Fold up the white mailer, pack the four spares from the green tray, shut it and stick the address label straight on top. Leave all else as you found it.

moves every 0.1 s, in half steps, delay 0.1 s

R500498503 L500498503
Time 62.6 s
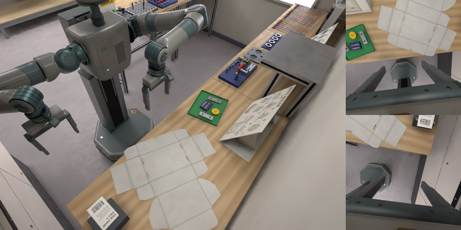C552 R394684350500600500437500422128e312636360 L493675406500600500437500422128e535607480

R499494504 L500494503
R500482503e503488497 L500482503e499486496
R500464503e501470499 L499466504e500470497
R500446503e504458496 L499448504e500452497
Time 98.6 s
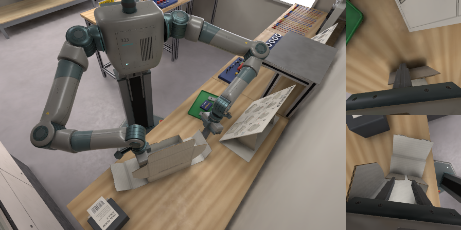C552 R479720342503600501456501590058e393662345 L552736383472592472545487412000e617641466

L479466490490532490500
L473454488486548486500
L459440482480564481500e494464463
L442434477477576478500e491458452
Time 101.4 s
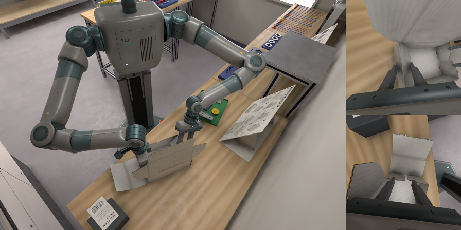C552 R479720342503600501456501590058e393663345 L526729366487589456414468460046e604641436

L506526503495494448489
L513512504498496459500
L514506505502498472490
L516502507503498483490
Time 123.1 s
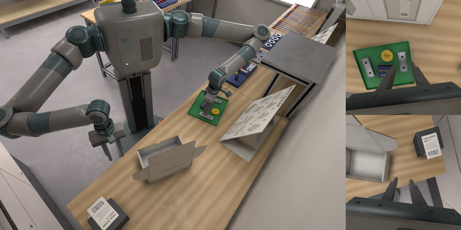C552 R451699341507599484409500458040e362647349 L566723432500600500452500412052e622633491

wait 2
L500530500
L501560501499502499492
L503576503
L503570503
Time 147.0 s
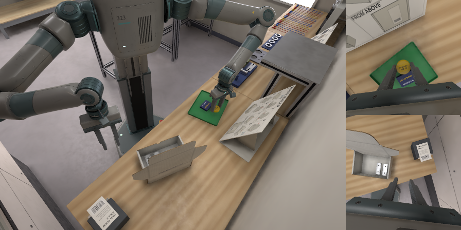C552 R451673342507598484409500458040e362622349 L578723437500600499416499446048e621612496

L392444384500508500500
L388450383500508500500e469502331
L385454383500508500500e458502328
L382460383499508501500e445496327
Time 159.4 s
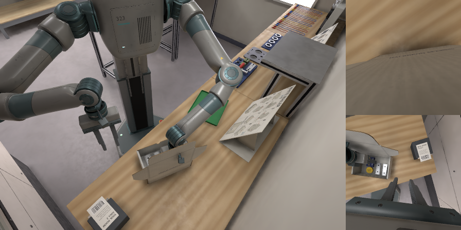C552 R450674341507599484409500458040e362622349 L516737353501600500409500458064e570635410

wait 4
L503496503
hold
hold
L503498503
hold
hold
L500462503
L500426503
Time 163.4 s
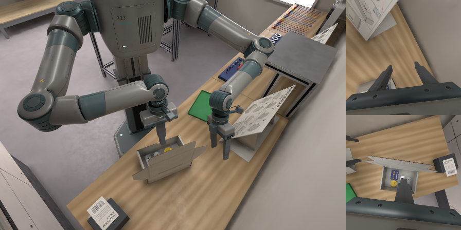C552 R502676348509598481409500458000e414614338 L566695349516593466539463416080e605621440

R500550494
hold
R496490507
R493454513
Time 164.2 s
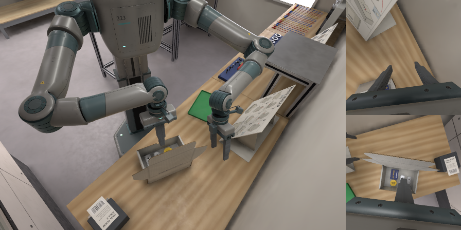C552 R501676349509598481409500458000e413614338 L566695349516593466539463416080e605621440

R445446441497564477500
R437452433497574475517
R434456428497578472500
R434462428497578472513
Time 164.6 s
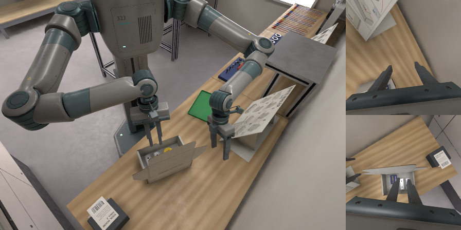C552 R494666341513596476401510486025e403611338 L567695349516593466539463416080e605621440

R434474425497578472500
R437488425500578472512
R438514420502578472500
R439536419507578473511
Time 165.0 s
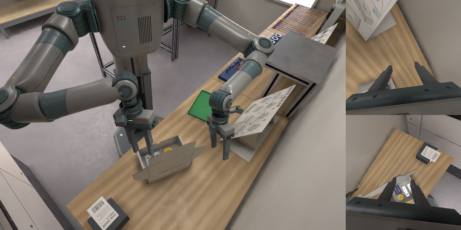C552 R484661329516594469407525528050e390612339 L566695349516593466539463416080e605621440

R441564418509578473500
R444582417511578472510
R451604419509574473500
R463620426510566476509 L497498500
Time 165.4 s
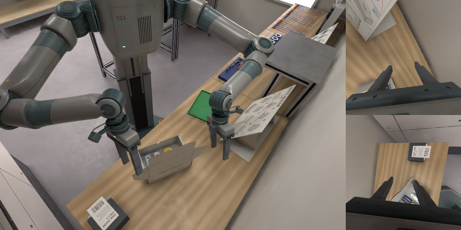C552 R475670315516593467433535565071e380619342 L566695349516593466539463416080e605621440

R486626445505548483500 L482498493
R507620467 L467498488
R514586488 L470498488
L482498493
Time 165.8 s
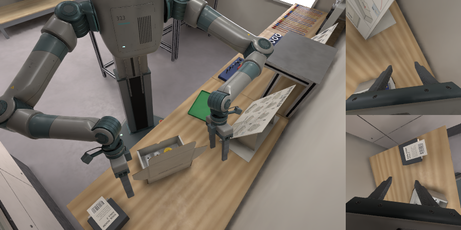C552 R471689305515593466459537583080e377630346 L564695348516593466539463416080e604621438

R506516503499500499500
hold
hold
R501498501500500500500
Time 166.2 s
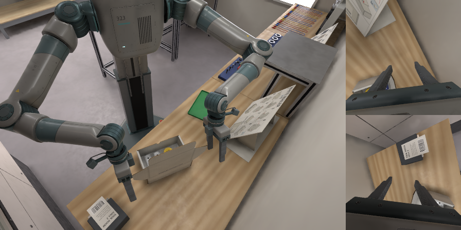C552 R473695305516593466461538584080e378633347 L562695347516593466539463416080e602621437

hold
hold
hold
hold
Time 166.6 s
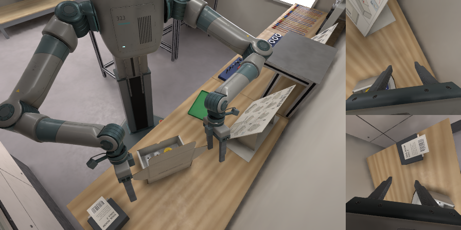C552 R473695304516593466461538584080e379633347 L562695346516593466539463416080e602621436

R500496503
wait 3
R494464503502482507500
R490428502502462516483
R487396504502444521500
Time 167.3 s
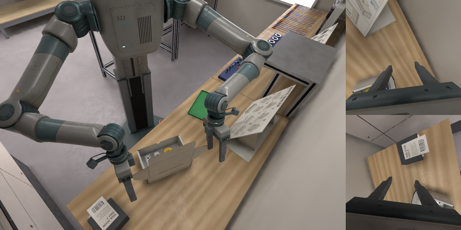C552 R473694305516593466459537583080e379633346 L562695347516593466539463416080e602621437

R490386510503434525469
R505388521505430527500
R520394534505426527485
R536406546506424525500
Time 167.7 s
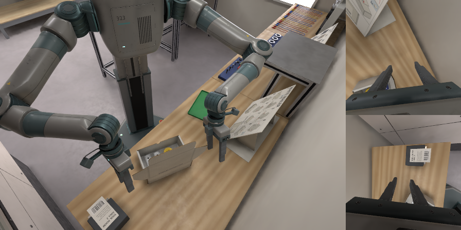C552 R471677305514595472430529565045e379621343 L562695347516593466539463416080e602621437

R549414556505424524487
R559422563505424524500
R566428567506424523491
R576440568505424521500
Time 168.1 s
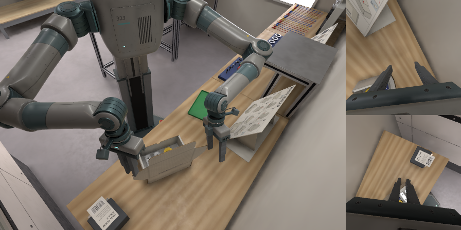C552 R478663313511597480406517530017e388611339 L562695347516593466539463416080e602621437

R586454569505424518493
R600472569503424517500
R607492568502424516500
R597518558500436511500
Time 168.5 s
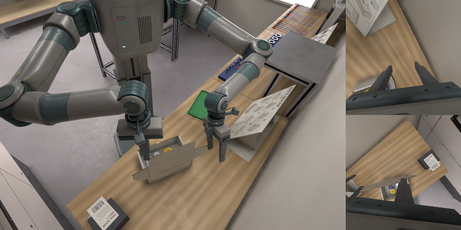C552 R492656323507599486401506489000e403604337 L562695347516593466539463416080e602621436

R576540545500452508500
R544550529500470503500
R520548514 L496498501
R504532507500494500500
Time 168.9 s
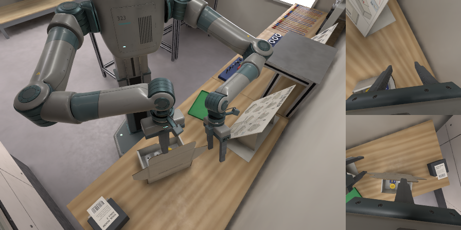C552 R505660331505599489408500460000e417605338 L562696347516593466539463416080e602621436

hold
hold
R499508501
hold
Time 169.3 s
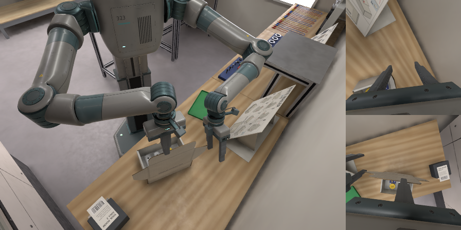C552 R506663332505599489409500457000e418607338 L562695347516593466539463416080e602621436

hold
R495508511
R490508521
R486512534497500497500
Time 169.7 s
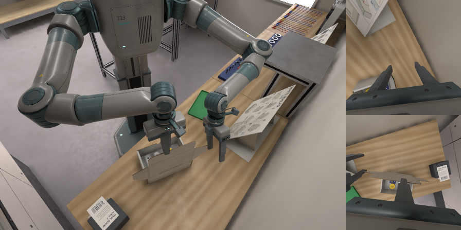C552 R506663332505599488410500457000e418607338 L562696347516593466539463416080e602621436

R482516541493500496500
R478526551489500495500
R475540557489500495500
R474558558493500496500
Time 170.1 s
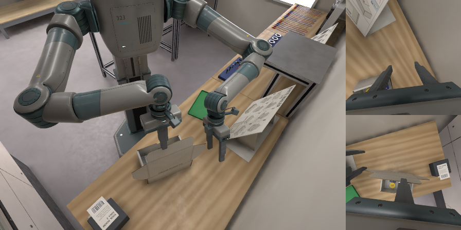C552 R503664338507598483409500458000e415608338 L562695347516593466539463416080e602621436

R477576553
R484588540
R490582524
R496576513
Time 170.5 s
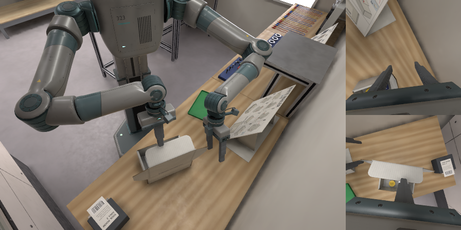C552 R500674345508598481409500458000e412614338 L562696346516593466539463416080e602622436

R500568503
R501550499
hold
R499492504
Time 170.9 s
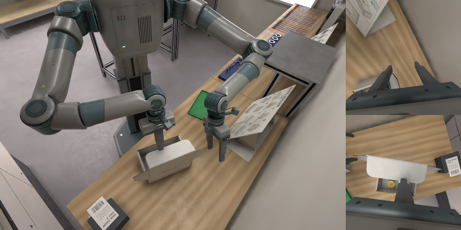C552 R500684346508598481409500457000e411620339 L562695347516593466539463416080e602621436

R495456511
R495424511
R493408504499504499500
R480416483498524490500
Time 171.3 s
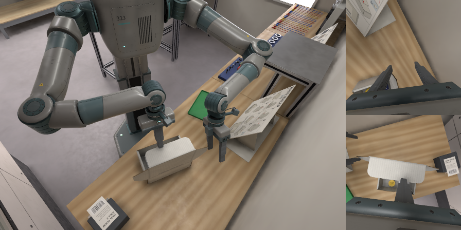C552 R499678347509598481409500458000e411618339 L562696347516593466539463416080e602621436

R465432461497546483513
R450448446498566476500
R442452436498574473521
R440456433497578472500
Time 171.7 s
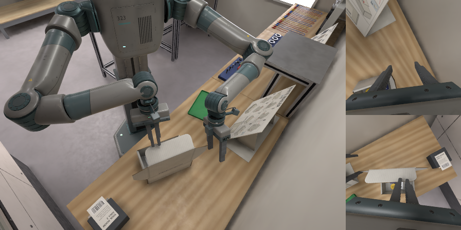C552 R494667341512597477402508481025e405613338 L562696347516593466539463416080e602621436

R441462432497578472513
R442474430498578473500
R442490427501578473512
R442514425504578473500
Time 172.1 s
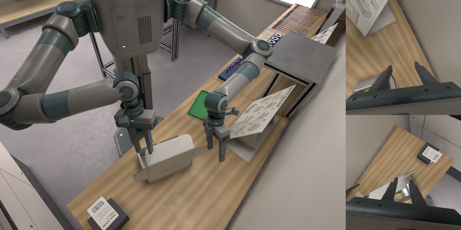C552 R485662329516594470406523523050e393613339 L562695347516593466539463416080e602621436

R441538420505580472510
R442564419507578473500
R444582417509578473511
R452604420511574474500
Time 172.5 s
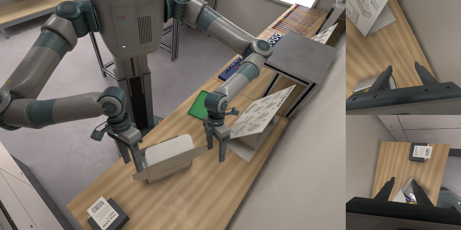C552 R476668317516593467429534561072e382618341 L562695347516593466539463416080e602621436

R465620427510566476508
R488626446505546483500
R508618469501526490500
R514584488
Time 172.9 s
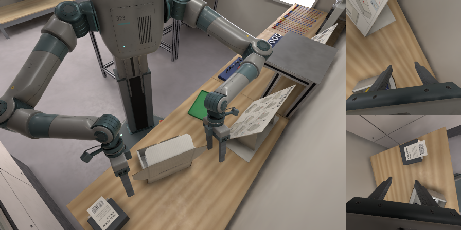C552 R471687305516593467458537583080e377629346 L562695346516593466539463416080e602621436

R511548497499504499500
hold
hold
hold
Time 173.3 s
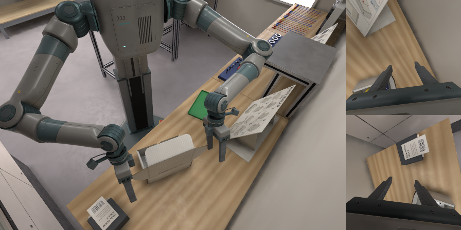C552 R473695304516593466461538584080e379635347 L562696347516593466539463416080e602621436

R500498503
R503498503 L497498500
R514498505 L489498492
R523498508 L478500482
R520496514 L477500486
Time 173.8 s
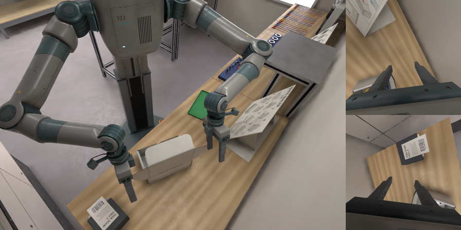C552 R473696304516593466461538584080e380635347 L561696346516593466539463416080e602621436

R509498517 L482500499
R500498525501500499500 L480498514
R498498537 L472498526
R497498550 L464498535
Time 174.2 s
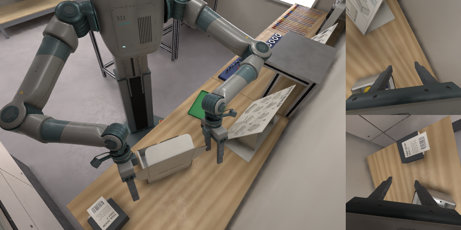C552 R475696306515593465460538584080e381635347 L559696345517593467539463416080e601622434

R500498558501500499500 L455500537497498503500
R508498564 L444500535
R517496566501500499500 L435498529497500503500
R531484563500490497500 L430486515497508503500
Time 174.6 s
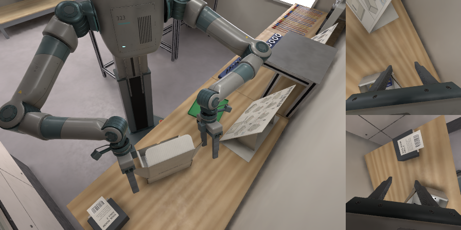C552 R474695313516593466460538584080e379636348 L554695351516593466538462416080e601623435

R545470557501480496500 L425470500497520503500
R560452544501468493500 L426452481494532506500e487476473
R567446534501462490500 L429446470493540507500e491472478
R553462529498456493500 L446462478493544504500e498478490
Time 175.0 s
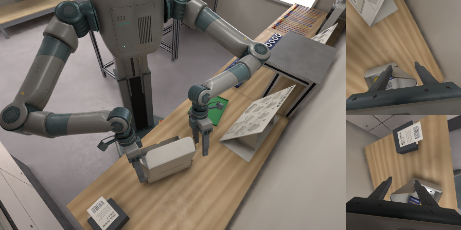C552 R480692322520592468453538580080e382636347 L543692351512592464531462413080e599622432

R529486528496456496476 L463488498494542500476e504488501
R501512542496468499500 L471510527496532499500e509506514
R481528557497482500485 L470526551499518499476
R473544566 L467546563
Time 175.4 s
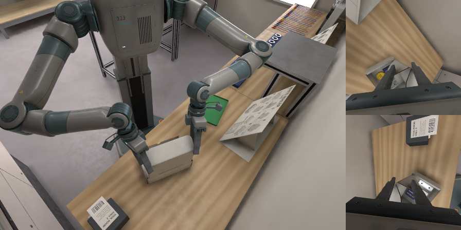C552 R486688326529591472438540567056e382634346 L536688350503591459512459410057e599619431

R471556564 L469560564
R474566556 L474568556
R480570547 L478572546
R485570536 L485572536
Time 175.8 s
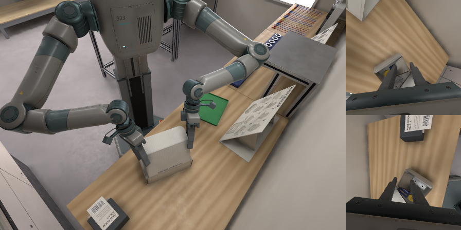C552 R482696336530591472435541564046e377639349 L531696359502591459508459409046e600625434

R489568526 L489568526
R493560516 L492562517
R496550510 L495552511
R499538504 L497540506
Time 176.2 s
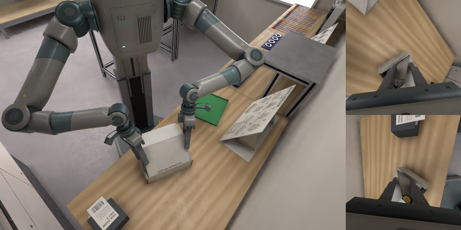C552 R480707341530591472435541564047e375645353 L529706363502591459508459409047e599632436

R501528501 L500532503
hold
L500512500
R500502500
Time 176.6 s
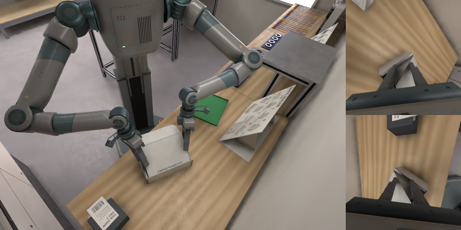C552 R480712341531591473435541564047e374648354 L529712364501591459508459409047e598636437

hold
hold
L500502503
R501498501 L502504507507502504500
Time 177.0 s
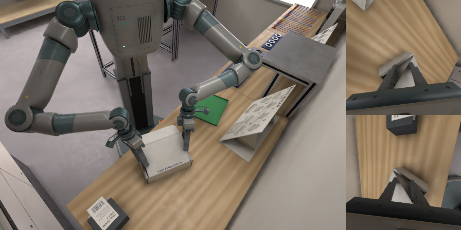C552 R480712341530591473435541565047e374648354 L529712364501591459508459409047e598636437

R499496499 L502506513513502507516e504482496
R487488490 L493506513520504508500e500480486
R471474481501500499505 L486508512520504508529e494482480
R467448482 L485512510504500501500e491506492
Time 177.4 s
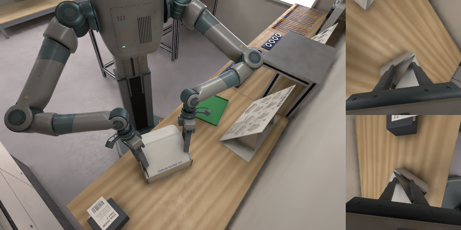C552 R479712340530591473435541565046e374647354 L529713365499593464508464407063e598634437

R470422491 L489516509486498495500e492526506
R480394512504504501500 L490518510483496492500
R492384537513510504497
R507404576526518508492
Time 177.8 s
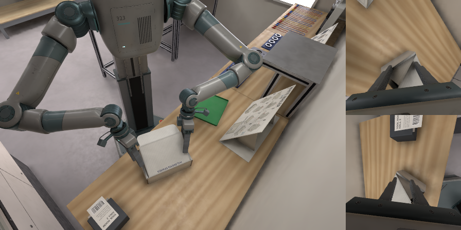C552 R475701338531591474436541565052e369641353 L528714365500592462508462408079e598635437

R524432613538528512476
R535454639547532515500e604500470 L494516506499500501500
R541468651550536515460
R541494645545532513466
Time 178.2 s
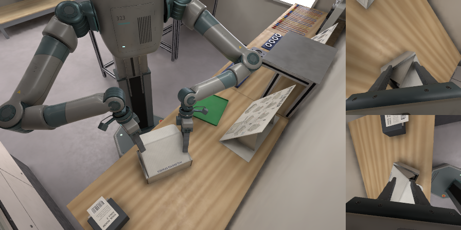C552 R477689353524596486444525579044e379638348 L528714366501592460508460409078e597636437

R540526631538528512487
R534560597526518508500 L494516506
R526582562511512503500
R519586535499506499500
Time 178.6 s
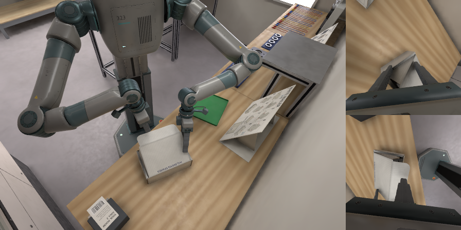C552 R484691373517598504456504590000e393644348 L528714366501592460508460409078e597636437

R514582517491504494500
R516570498486504492500
R515564484480504489500
R518556470476504488500
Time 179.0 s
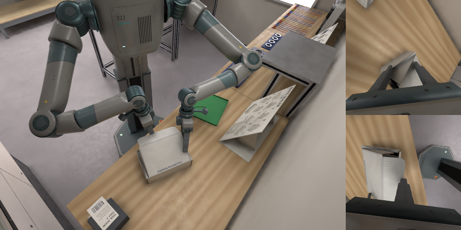C552 R487704377518598501459506591000e395652352 L528714366501592460508460409078e597636437

R521550459470504485500
R525540449467506485500
R527534443467506485500 L496516504501500501500
R520532453474506489500 L494520503509502506500
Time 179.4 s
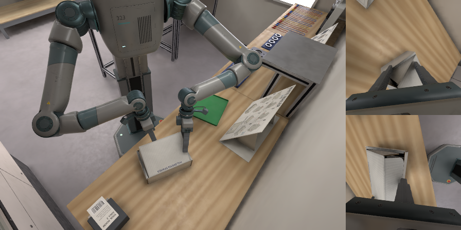C552 R490713372525596486463523590000e393657356 L528714366501592460508460409077e597636437

R514532471481504490500 L494524500520504511500
R505524486483504492500 L496528499529506514500
R500514497483504492500 L496530499531506516500
R499504501483504492500 L494528500529504514500
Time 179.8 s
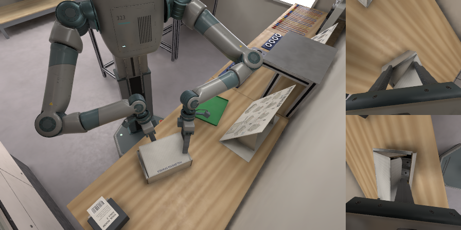C552 R493718366530592474467536587000e392661358 L528715365496595469507469405078e597634435

R499498501484502493500 L494528503524504512500
R500496503 L494526503518502507500
hold
hold
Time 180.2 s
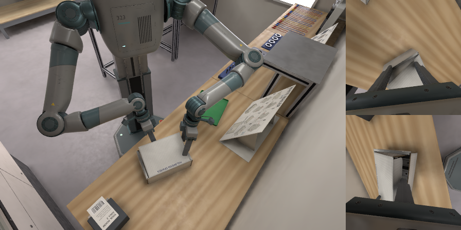C552 R493719366532588466469544585000e391663360 L527716365488597481507481402080e596632433

hold
L496520504
hold
R499494499
R496486501501500499500 L494520506
R490478510504498501500 L494520506508500500500
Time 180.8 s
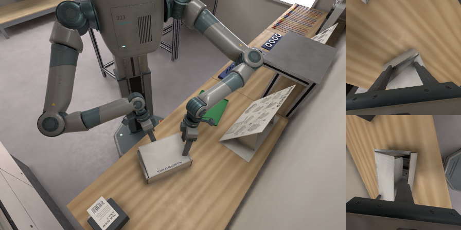C552 R493718367533588466469544584000e391664361 L527716365488598482507482402080e596632433

R482468530514496505500
R474460547524494512500
R478442540531494519500 L493522504510500501500
R486428520533494524500 L493520504511500503500
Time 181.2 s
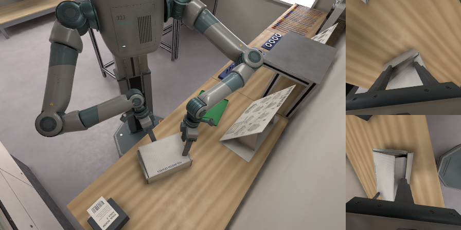C552 R490714371530592474466536587000e391662359 L527717365488598482507483402079e596632433

R500432494531494522500 L493520504
R512450473527494518500
R519482460520496511500
R521512456 L494514506
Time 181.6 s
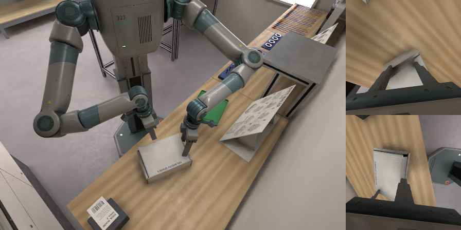C552 R491704370520597490460518590000e397654353 L527717365487598485507486401079e595632432

R514540466 L494500506
R508554477 L499482507
R501558490 L506458511
R500558497 L517432514
